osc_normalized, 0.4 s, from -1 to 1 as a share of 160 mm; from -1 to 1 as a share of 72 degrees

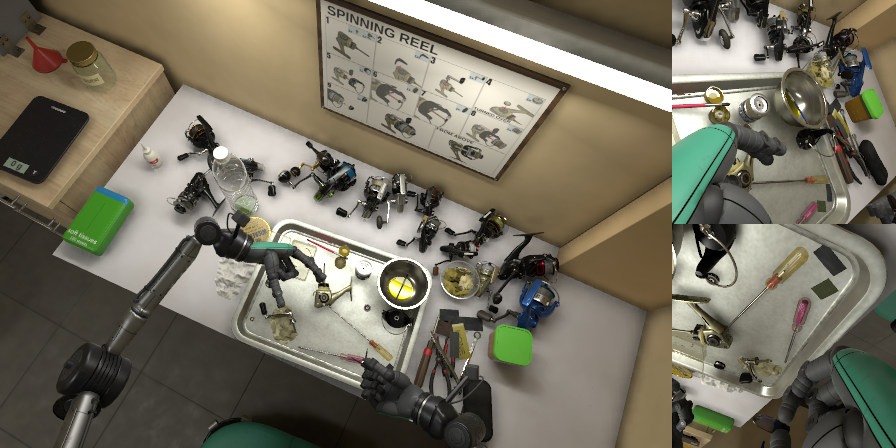R 474 -106 151, 26 96 12, -10 15 -98, 1, tips 18 34 107, 20 55 108, 7 45 63, -10 43 56, -22 42 51. L 565 58 149, -57 -78 -26, -78 41 48, 96, tips 15 11 123, 24 -104 125, 6 -105 126, -10 -40 66, -22 -39 60. Base. Camera 399 -78 1039, 34 12 -93, 35 -94 0

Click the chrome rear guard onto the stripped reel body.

[0.000, 0.000, 0.000, 0.000, 0.000, 0.000, 0.99, 0.000, 0.000, 0.000, 0.000, 0.000, 0.000, 0.000, 0.000, 0.000, 0.000, 0.000, 0.000, 0.000, 0.000, 0.000, 0.058, -0.085, -0.057, 0.085, -0.161, -0.138, -1.00, 0.000, 0.000, 0.000, 0.000, 0.000, 0.000, 0.000, 0.000, 0.000, 0.000, 0.000, 0.000, 0.000, 0.000, 0.000, 0.000, 0.000, 0.000]
